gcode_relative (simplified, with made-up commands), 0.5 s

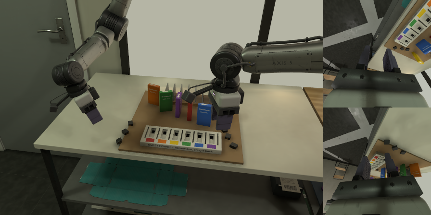R 388 -233 161, -19 31 -93, -51 -84 -17, 38. L 303 187 261, 0 0 -100, -74 -67 0, 36. Base. Camera 887 405 692, -69 -49 -54, -57 82 -1

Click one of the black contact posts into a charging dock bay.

T1 G91 G1 X-58.9 Y12.0 Z-93.7 A3.2 B8.2 C-9.8 S38.3
T2 G91 G1 X-98.7 Y2.8 Z-90.5 A-0.1 B0.0 C-22.7 S35.7
